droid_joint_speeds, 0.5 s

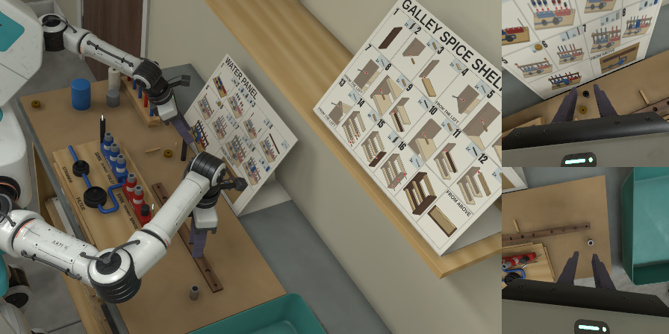R joints 115 62 -100 94 -77 102 -131, 456 -367 203, -1 0 -100, -29 -96 1, 33. L joints 96 24 -96 81 75 -66 47, 647 79 124, 48 -13 -87, -25 -97 0, 41. Torso joints 366. Base. Camera -77 -1211 1452, 44 57 -69, 87 -48 15

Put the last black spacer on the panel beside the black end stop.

[0.00, 0.00, 0.00, 0.00, 0.00, 0.00, 0.00, 0.74, -0.10, 0.00, -0.03, 0.01, -0.10, 0.07, 0.05, 0.68, 0.000, 0.000, 0.000, 0.000]
